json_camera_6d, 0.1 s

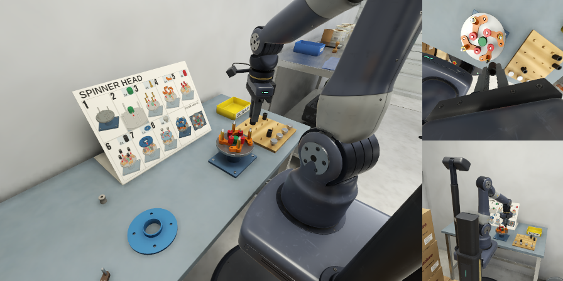R 137 -78 679, -3 80 60, -10 -60 80, 18. Base. Camera 1314, 3 -80 -60
{"arm": {"position": [0.137, -0.078, 0.679], "rotation": [-0.995, 0.035, -0.096, -0.098, -0.598, 0.796], "gripper": 0.018}, "base": [0.000, 0.000, 0.000]}

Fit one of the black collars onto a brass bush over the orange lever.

{"arm": {"position": [0.132, -0.067, 0.672], "rotation": [-0.995, 0.032, -0.097, -0.097, -0.593, 0.800], "gripper": 0.000}, "base": [0.000, 0.000, 0.000]}
